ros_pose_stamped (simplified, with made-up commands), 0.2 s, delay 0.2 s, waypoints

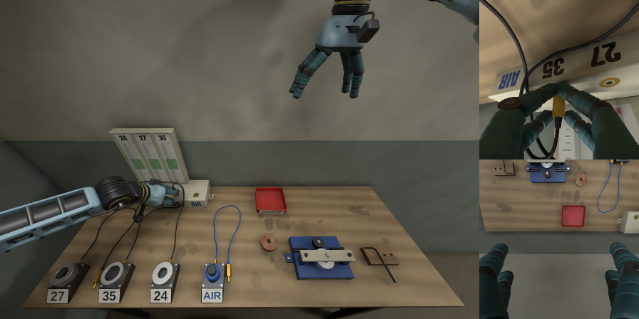R 530 -204 458, 0 0 -100, 0 100 0, 112, tips 19 -66 131, 19 66 131, -19 66 131, -19 -66 131. L 514 256 78, 56 -25 -79, 41 91 0, 0, tips 19 4 132, 19 -9 133, -19 -15 132, -19 14 132. Base. Camera 136 -1 582, 76 -1 -66, -1 -100 0
right_pose: {position: {x: 0.5302, y: -0.2043, z: 0.4577}, orientation: {x: 0.000, y: -1.000, z: 0.000, w: 0.000}}
right_gripper: {position: 0.1117}
right_thumb: {thumb_x: 0.0186, thumb_y: -0.0658, thumb_z: 0.1312}
right_index: {index_x: 0.0186, index_y: 0.0657, index_z: 0.1312}
right_middle: {middle_x: -0.0186, middle_y: 0.0657, middle_z: 0.1312}
right_ring: {ring_x: -0.0186, ring_y: -0.0657, ring_z: 0.1312}
left_pose: {position: {x: 0.5143, y: 0.2565, z: 0.0784}, orientation: {x: 0.197, y: 0.924, z: -0.068, w: 0.320}}
left_gripper: {position: 0.0000}
left_thumb: {thumb_x: 0.0188, thumb_y: 0.0038, thumb_z: 0.1324}
left_index: {index_x: 0.0186, index_y: -0.0086, index_z: 0.1327}
left_middle: {middle_x: -0.0186, middle_y: -0.0147, middle_z: 0.1321}
left_ring: {ring_x: -0.0186, ring_y: 0.0138, ring_z: 0.1319}
base: {forward: 0.0000, left: 0.0000, turn_left: 0.000}

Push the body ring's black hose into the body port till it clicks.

right_pose: {position: {x: 0.5314, y: -0.2038, z: 0.4572}, orientation: {x: 0.000, y: -1.000, z: 0.000, w: 0.000}}
left_pose: {position: {x: 0.5141, y: 0.2572, z: 0.0602}, orientation: {x: 0.197, y: 0.925, z: -0.068, w: 0.317}}
left_gripper: {position: 0.0004}
left_thumb: {thumb_x: 0.0192, thumb_y: -0.0240, thumb_z: 0.1137}
left_index: {index_x: 0.0186, index_y: 0.0307, index_z: 0.1026}
left_middle: {middle_x: -0.0186, middle_y: 0.0249, middle_z: 0.1058}
left_ring: {ring_x: -0.0186, ring_y: -0.0248, ring_z: 0.1054}
base: {forward: 0.0005, left: -0.0005, turn_left: 0.000}
